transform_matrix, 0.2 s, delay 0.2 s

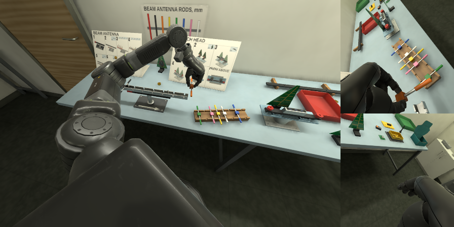R 278 -503 255, 1 1 -100, 92 -38 0, 96, tips 15 -12 123, 21 106 124, 4 106 125, -13 107 122, -28 104 102. L 459 307 185, -6 9 -99, -62 78 10, 5, tips 15 -33 125, 16 -60 126, 6 -45 63, -10 -42 56, -22 -42 51. Base. Head 45 50. Camera 61 54 543, 43 45 -79, 70 -71 -2
right matrix: 0.383 0.924 0.007 0.278 0.924 -0.383 0.007 -0.503 0.009 0.003 -1.000 0.255; gripper: 0.096; thumb: 0.015 -0.012 0.123; index: 0.021 0.106 0.124; middle: 0.004 0.106 0.125; ring: -0.013 0.107 0.122; little: -0.028 0.104 0.102
left matrix: -0.782 -0.620 -0.059 0.459 -0.623 0.778 0.086 0.307 -0.007 0.104 -0.995 0.185; gripper: 0.005; thumb: 0.015 -0.033 0.125; index: 0.016 -0.060 0.126; middle: 0.006 -0.045 0.063; ring: -0.010 -0.042 0.056; little: -0.022 -0.042 0.051
base: 0.000 0.000 0.000
head: 0.780 0.880

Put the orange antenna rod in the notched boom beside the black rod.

right matrix: 0.383 0.924 0.006 0.278 0.924 -0.383 0.008 -0.503 0.009 0.003 -1.000 0.255
left matrix: -0.810 -0.581 -0.082 0.400 -0.587 0.800 0.127 0.400 -0.008 0.151 -0.989 0.185; gripper: 0.000; thumb: 0.017 -0.048 0.120; index: 0.018 -0.045 0.121; middle: 0.006 -0.044 0.063
